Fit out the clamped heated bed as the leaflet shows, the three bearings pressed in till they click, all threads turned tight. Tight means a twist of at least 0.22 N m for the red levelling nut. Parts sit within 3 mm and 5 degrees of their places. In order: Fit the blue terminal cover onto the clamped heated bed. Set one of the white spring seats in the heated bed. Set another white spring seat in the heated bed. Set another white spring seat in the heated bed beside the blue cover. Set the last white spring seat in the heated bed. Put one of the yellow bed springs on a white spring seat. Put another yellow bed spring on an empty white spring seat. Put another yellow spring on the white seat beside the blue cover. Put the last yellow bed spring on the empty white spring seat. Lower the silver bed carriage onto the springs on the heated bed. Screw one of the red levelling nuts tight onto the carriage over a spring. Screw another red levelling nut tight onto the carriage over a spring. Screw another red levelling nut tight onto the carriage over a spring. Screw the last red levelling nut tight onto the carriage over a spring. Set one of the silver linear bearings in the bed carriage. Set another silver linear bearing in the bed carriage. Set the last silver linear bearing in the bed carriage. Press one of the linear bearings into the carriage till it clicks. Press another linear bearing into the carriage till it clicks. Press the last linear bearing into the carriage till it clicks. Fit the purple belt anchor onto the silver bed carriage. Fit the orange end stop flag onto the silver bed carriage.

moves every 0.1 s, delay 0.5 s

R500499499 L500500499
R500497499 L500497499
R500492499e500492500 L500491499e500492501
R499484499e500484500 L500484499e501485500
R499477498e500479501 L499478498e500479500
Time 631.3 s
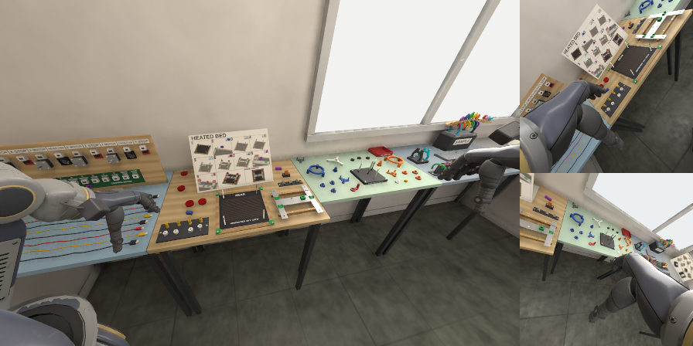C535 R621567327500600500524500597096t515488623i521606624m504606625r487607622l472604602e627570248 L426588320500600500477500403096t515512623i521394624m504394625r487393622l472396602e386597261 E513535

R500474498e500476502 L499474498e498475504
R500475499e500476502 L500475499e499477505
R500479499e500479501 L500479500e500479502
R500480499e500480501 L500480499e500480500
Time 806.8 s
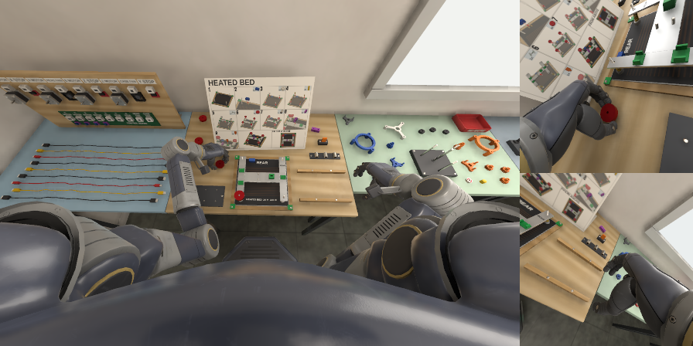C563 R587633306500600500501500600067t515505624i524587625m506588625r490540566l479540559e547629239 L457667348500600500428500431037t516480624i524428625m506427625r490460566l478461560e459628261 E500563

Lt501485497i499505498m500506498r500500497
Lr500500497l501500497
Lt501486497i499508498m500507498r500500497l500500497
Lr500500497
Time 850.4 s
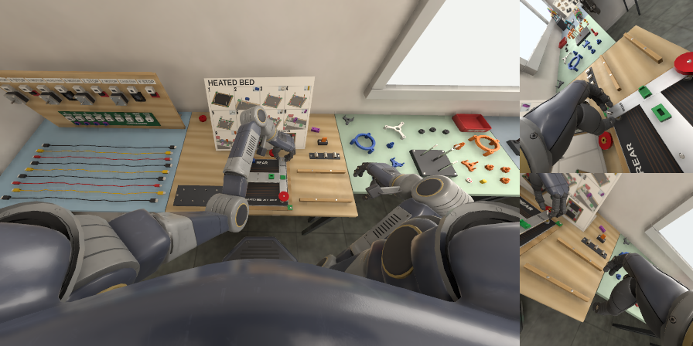C563 R587633306500600500501500600067t515505624i524587625m506588625r490540566l479540559e547629239 L526655348501600500400501504018t515470624i524437626m507437625r490460566l478461560e480615280 E500563

L498499499t500504500i500496499m500495500
L498499500500497499500t500513500i500487499m500487500
L498499500500481499500i500488500
L499500499500465500500
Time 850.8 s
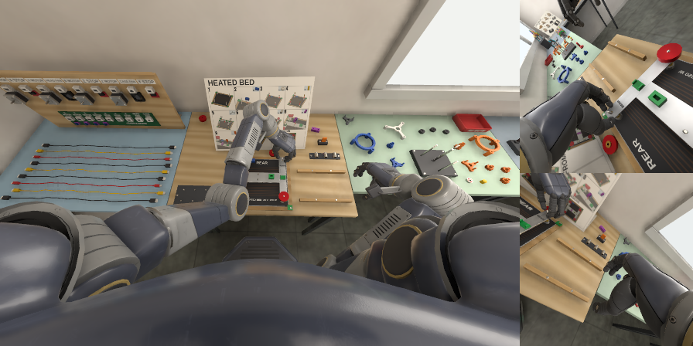C563 R586633306500600500501500600067t515505624i524587625m506588625r490540566l479540559e547629238 L525655347500600500404500527018t515470624i524437626m507437625r490460566l478461560e480611286 E500563

L499500498501458500500
L499499498501456500500e497518462
L499499499500456500500
L499499499500456500500
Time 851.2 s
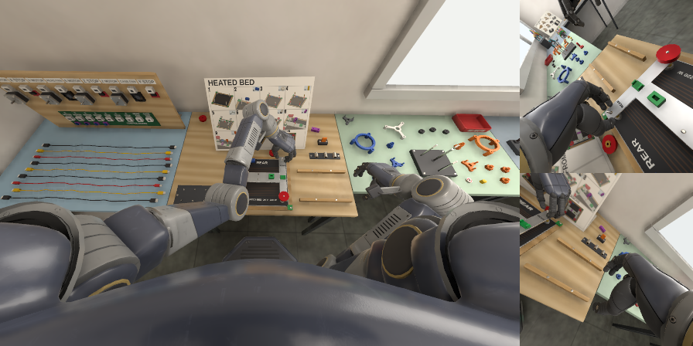C563 R586633306500600500501500600067t515505624i524587625m506588625r490540566l479540559e547629239 L525655348500600500403500526027t515474624i524432625m507432625r490460566l478461560e480611286 E500563

L500499499500456500500
L500499499500456499500
L500499499500456499500e510498484
L500499499500459500500t500495500i500505500m500504500
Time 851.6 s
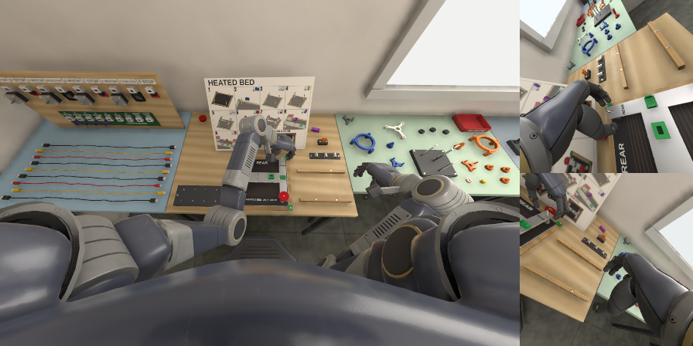C563 R587632306500600500501500600067t515505624i524587625m506588625r490540566l479540559e547629239 L525655348500600500406500467043t515482624i524424625m507424625r490460566l478461560e478620270 E500563

L500499500500475500500t500487500i500512500m500511500
L499500502i500512500m500511500
L499500501500500500500t501495499i499503499m500502499
Lt502482494i498509497m499508497r500500498l501500498
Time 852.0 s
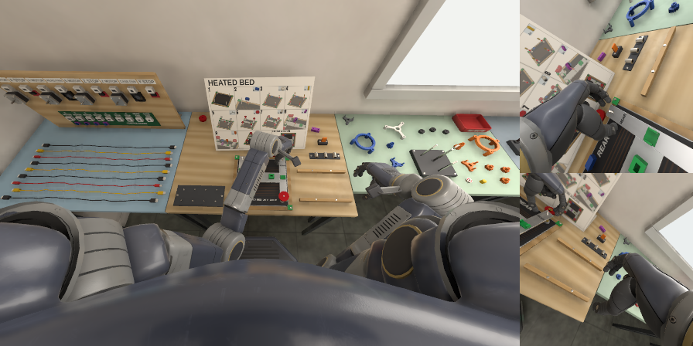C563 R587633306500600500501500600067t515505624i524587625m506588625r490540566l479540559e547629239 L525655348500600500447500415043t515483624i524424625m507424625r490460566l478461560e477623259 E500563

L499500499500502500500t500498500i500503500m500502500r499500500l501500500
Lt501485496i499510498m499509498r500500498l500500498
L499499499500501500500t503475489i498514495m499512495r500500497l500500497
L500499499500505500500t504472486i498515494m499515494
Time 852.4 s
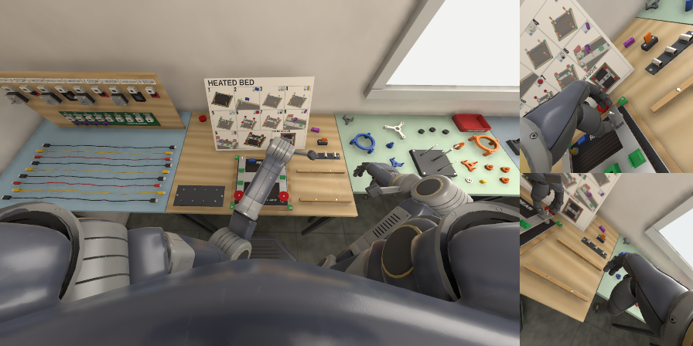C563 R586633306500600500501500600067t515505624i524587625m506588625r490540566l479540559e547629239 L525655348500600500483500401024t515472624i524434626m507433625r490460566l478461560e480622257 E500563

L500499500500521500500t500511503i502491503m501494503r500500502l500500502
L500498501500539500500t501515505i502489504m501488506r500500502l500501502
L500499502501547500500t501517505i502487504m501489505r500500502l500500502
L500500500500548499500t500506502i500496501r500500502l500500501
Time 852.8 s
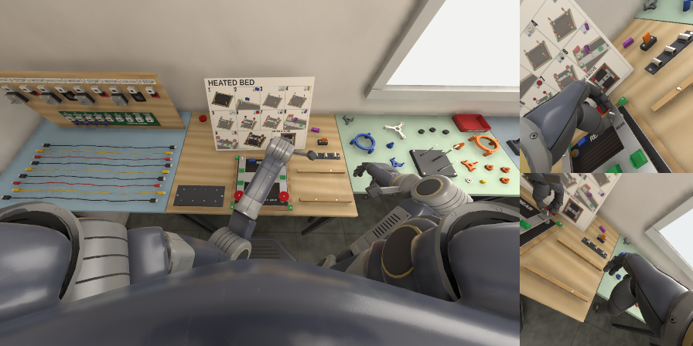C563 R586633306500600500501500600067t515505624i524587625m506588625r490540566l479540559e547629239 L525655348500600500481500402009t516464622i523441624m506438624r490460565l479461559e481622257 E500563

L500499498500548499500t500499499i500501499e504491528
L500498498501545499500t500496499
L500498498500528499500
L499499499500510500500
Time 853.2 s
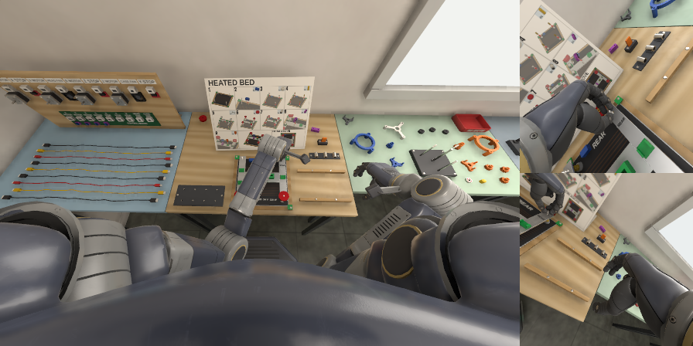C563 R587633306500600500501500600067t515505624i524587625m506588625r490540566l479540559e547629239 L525655348499600499451499413010t515466623i524440625m506441624r490460564l478461558e478623259 E500563

hold
hold
L499499499500515500500
L499500499500530500500
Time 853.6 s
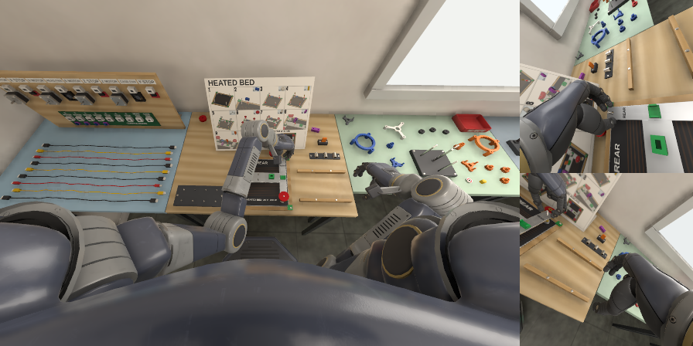C563 R587633306500600500501500600067t515505624i524587625m506588625r490540566l479540559e547629239 L526655348500600500406500466019t515471625i524437625m506437625r490460566l478461559e478620270 E500563

L499499500500534500500
L499499499500532500500
L499499498500520500500
L499499498500507499500
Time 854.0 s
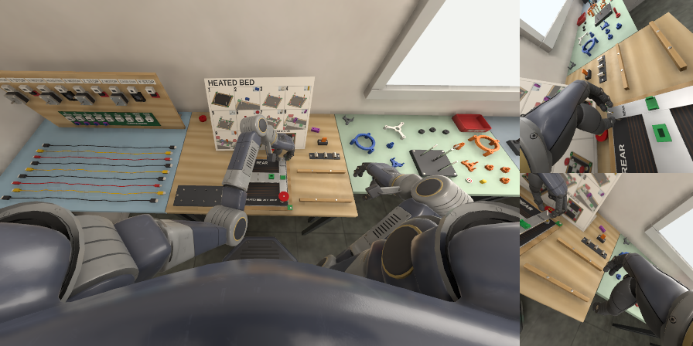C563 R587633306500600500501500600067t515505624i524587625m506588625r490540566l479540559e547629239 L526655348500600500403500474018t515470625i524437625m506437625r490460566l478461559e478619272 E500563

hold
hold
L498500499t500504500i500496500m500496500
L497500500500497501500t500512500i500488500m500487500
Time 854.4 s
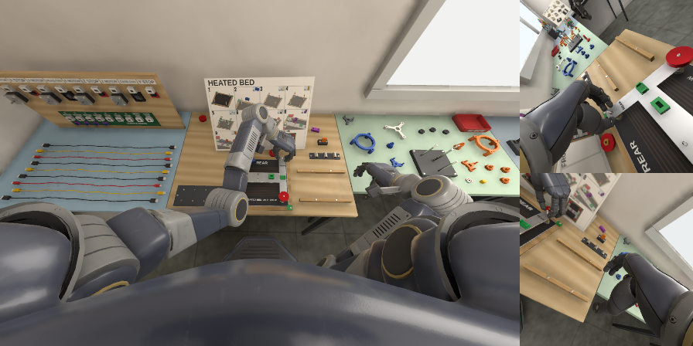C563 R586633306500600500501500600067t515505624i524587625m506588625r490540566l479540559e547629238 L526655347500600500402500521018t515470625i524437625m506437625r490460566l478461559e479612284 E500563

L498499500500481500500t500512500i499488500
L499499499500465500500e501519468
L499499498500458500500i500497500
L499499498500456500500
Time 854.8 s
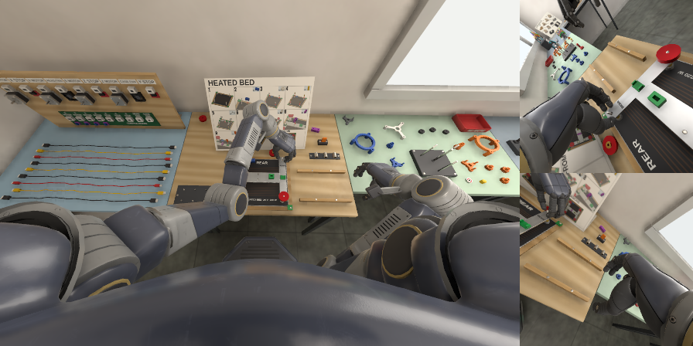C563 R587633306500600500501500600067t515505624i524587625m506588625r490540566l479540559e547629239 L526655347501600500404500527018t515470625i524437625m506437625r490460566l478461559e479611286 E500563

L499499499500456500500
L499500500500456499500
L500500499501456499500e499507473
L500499499500456500500
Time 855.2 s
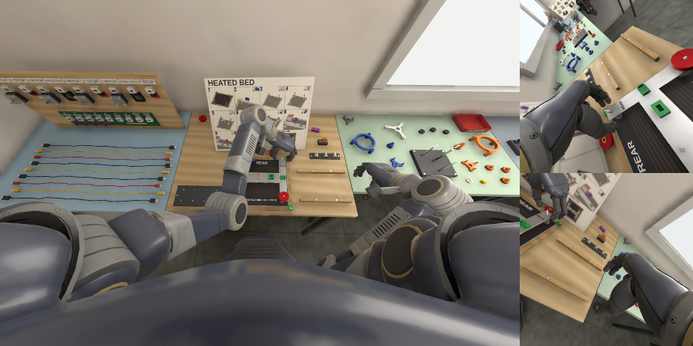C563 R586633306500600500501500600067t515505624i524587625m506588625r490540566l479540559e547629238 L525655347500600500400500500041t515481625i523425625m506425625r490460566l478461559e479616278 E500563

L500499499500456500500
L500499499500459500500t500494500i500504500m500504500
L501499500500475500500t500487500i500512500m500512500
L500499501m500512500
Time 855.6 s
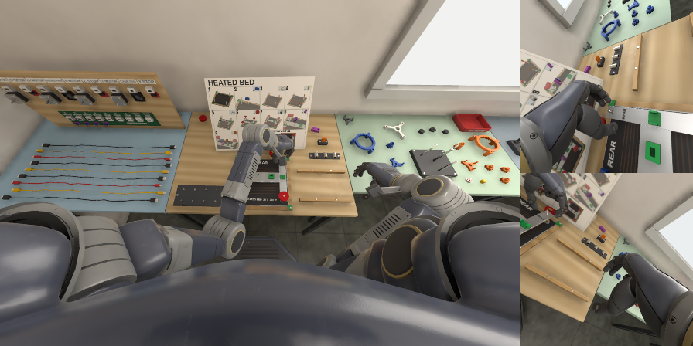C563 R587632306500600500501500600067t515505624i524587625m506588625r490540566l479540559e547629239 L525655348500600500422500438043t515482625i524424625m506424625r490460566l478461559e476622264 E500563

L499500501500500500500t500495500i500505500m500506500
L499500500500502500500t500497499i499502500m500502499
L499500498500502500500t501487496i499506498m500506497r500499498l501500498
Lt500496499i500502500m500503500r500500499l501500500
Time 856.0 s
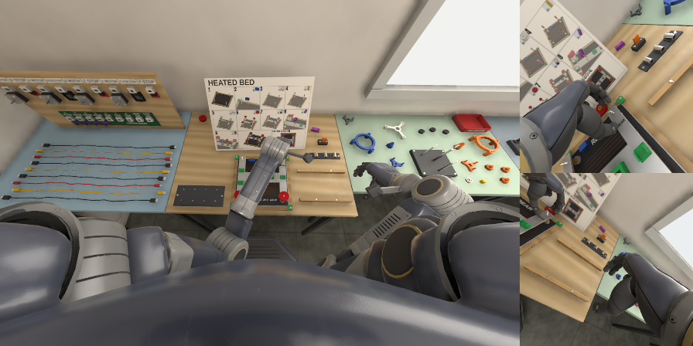C563 R586633306500600500501500600067t515505624i524587625m506588625r490540566l479540559e547629239 L525655348500600500476500403041t515481625i524425625m506425625r490460566l478461559e479622257 E500563

L500499499500501500500t500491498i500505499m500505499r500500498l501500499
L500499499500505500500t501487495i499507498m499507498r500500497l500500497
L499500499500521500500t499506502i500499501m500497501r500500501l500500501
L499499500500539500500t500510503
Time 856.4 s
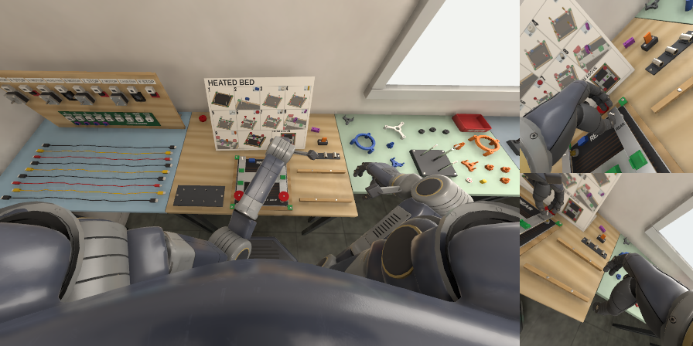C563 R586633306500600500501500600067t515505624i524587625m506588625r490540566l479540559e547629239 L525655348500600500482500402020t515470625i524435625m506435625r490460566l478461559e481622257 E500563

L500499500500547500500t500512503l500500502
L500499500500548500500t500504500l500500501e500495522
L500499499500548499500i500499500
L499499498500545499500t500498500
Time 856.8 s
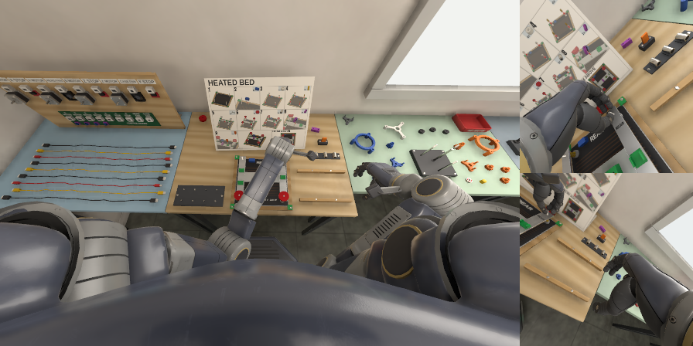C563 R586633306500600500501500600067t515505624i524587625m506588625r490540566l479540559e547629239 L525655348500600500478500403004t515461622i523442624m506442623r490460564l479461558e480622257 E500563

L499499499501528499500t500499500
L499499499500510499500
hold
hold
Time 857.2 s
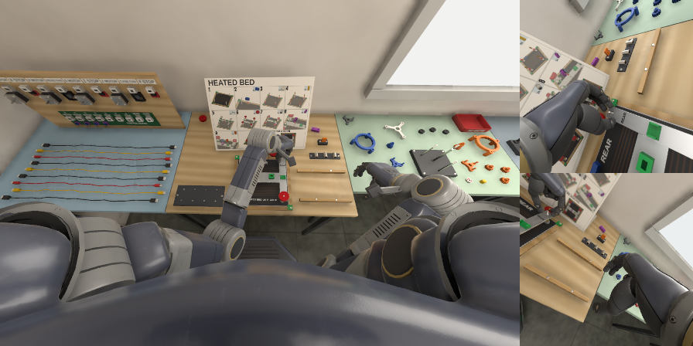C563 R587633306500600500501500600067t515505624i524587625m506588625r490540566l479540559e547629239 L526655348499600500423499436019t515471625i523438626m506437625r490460566l479461559e477622264 E500563

L499499499500514500500
L499500499500529500500
L499500500500535500500
L499499499500533500500e505480529
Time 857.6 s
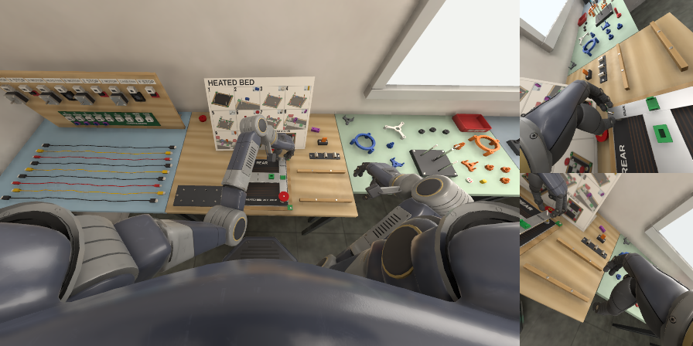C563 R587633306500600500501500600067t515505624i524587625m506588625r490540566l479540559e547629239 L526655348500600500403500474018t515470624i523437626m506437625r490460566l479461560e478619272 E500563

L499498499500520500500
L499499498500507500500
hold
hold
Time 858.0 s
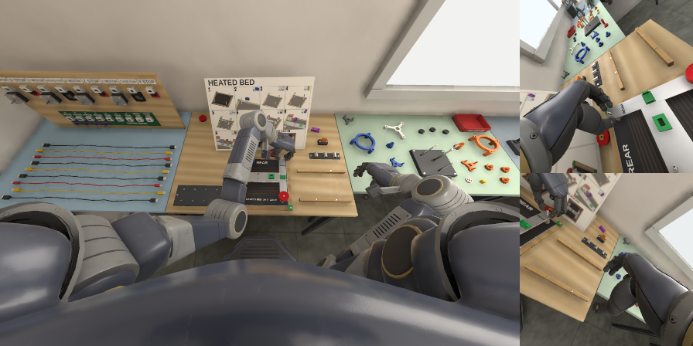C563 R587633306500600500501500600067t515505624i524587625m506588625r490540566l479540559e547629239 L526655348500600500401500489018t515470624i523437626m506437625r490460566l479461560e479616278 E500563

Lt500504500i500496500m500496500
L498499500501496500500t500512500i500487500m500488500
L498499500501481500500t500512500m500488500
L499500499500465500500
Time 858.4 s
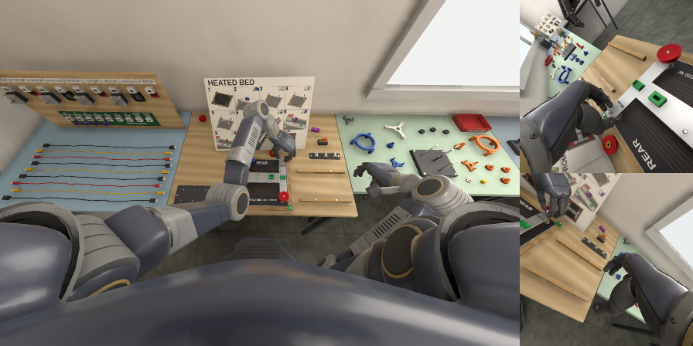C563 R586633306500600500501500600067t515505624i524587625m506588625r490540566l479540559e547629238 L525655347500600500404500528018t515470624i523437626m506437625r490460566l479461560e480611286 E500563

L499500498500458500500
L499499498500456499500
L499499499500456499500e496514465
L499499500500456500500
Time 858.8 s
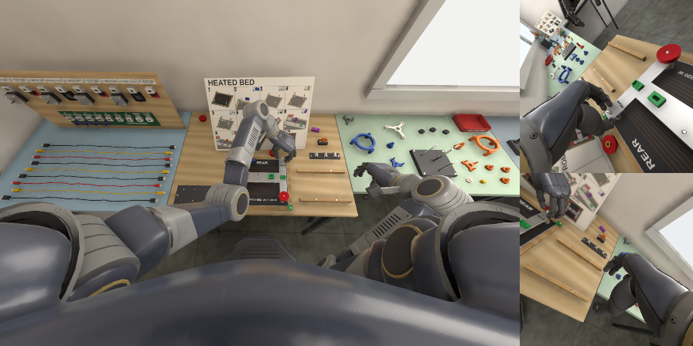C563 R586633306500600500501500600067t515505624i524587625m506588625r490540566l479540559e547629239 L525655347500600500403500525027t515474624i524432626m506432625r490460566l479461560e480611285 E500563

L500499499500456500500
L500499499500456500500
L500499499500456500500
L500499499501459500500t500495500i500505500m500504500e514496489
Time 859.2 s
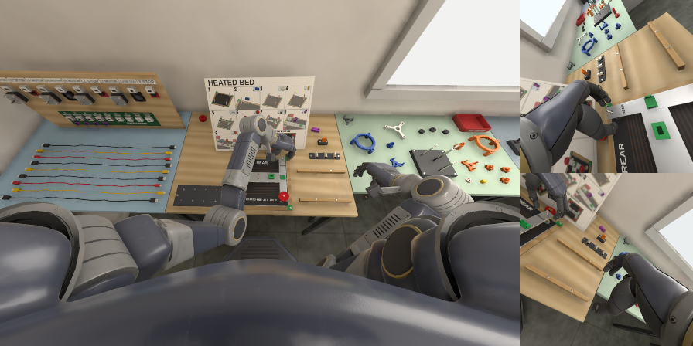C563 R587632306500600500501500600067t515505624i524587625m506588625r490540566l479540559e547629239 L525655348500600500406500467043t515482624i524424626m506424625r490460566l479461560e477620271 E500563

L500499500501475500500t500487500i500513500m500512500
L500500501m500512500
L498501501499500500500t501489498i500506499m500505499r500500499l500500499
L499500500t500499500i500502500m500503500r499500500l501500500
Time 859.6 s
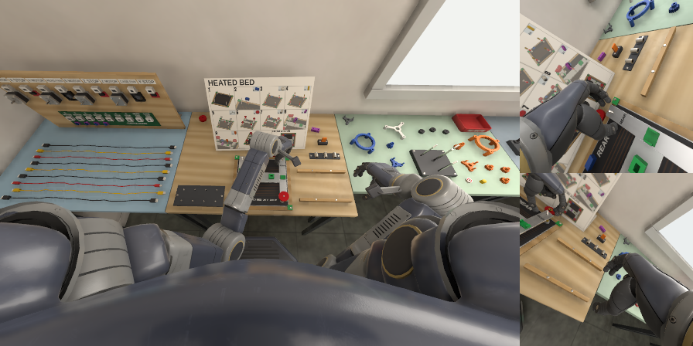C563 R587633306500600500501500600067t515505624i524587625m506588625r490540566l479540559e547629239 L525655348500600500447500415043t515482624i524424626m506424625r490460566l479461560e477623259 E500563

L499499499500502500500t501492497i499506498m500505498r500500499l500500499
Lt502480493i498513496m499512496r500500497l500499498
L499499498500501500500t500499500i500502500m500501500r500500501l500500501
L500499499500505500500t500494498i500502499m500502499r500500499l500500499
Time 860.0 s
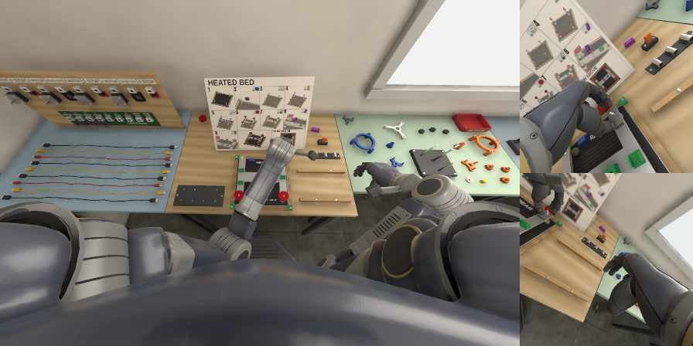C563 R586633306500600500501500600067t515505624i524587625m506588625r490540566l479540559e547629239 L525655348500600501483501401023t515472624i524435626m506434626r490460566l479461560e480622257 E500563

L500499500500521500500t499510503i501492502m501494502r500500502l500500501
L500500500500539500500t499510503m500496502
L500500499500547500500t499510503i501495502m500496502
L499500499500548500500t500502501
